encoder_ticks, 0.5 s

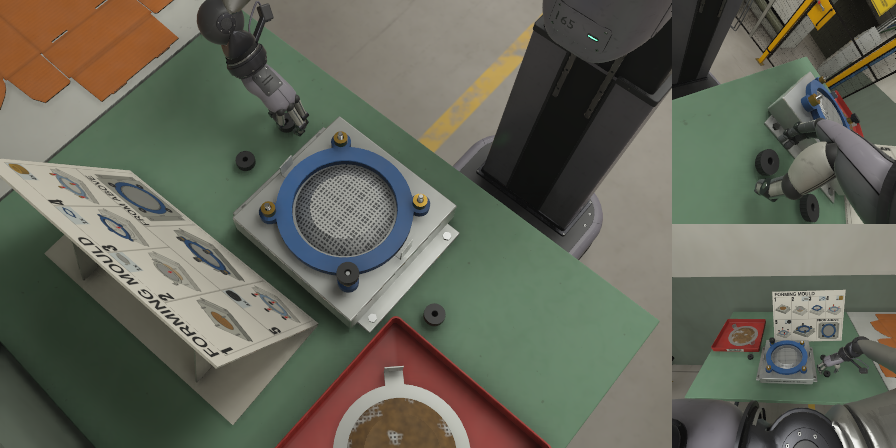R joints 105 77 45 88 -42 -61 -104, 398 -323 35, 0 0 -100, -1 100 0, 55, tips 13 5 105, 20 73 105, 5 73 105, -8 34 55. Torso joints 805. Base. Camera 768 176 991, -27 -29 -92, -68 74 -3
3239,2921,2558,3048,1567,1353,866,55,13,5,105,20,73,105,5,73,105,-8,34,55,805,0,0,2048

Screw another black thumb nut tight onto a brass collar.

3196,2901,2563,3027,1590,1376,836,24,13,19,105,20,56,105,5,56,105,-8,34,55,802,0,0,2048
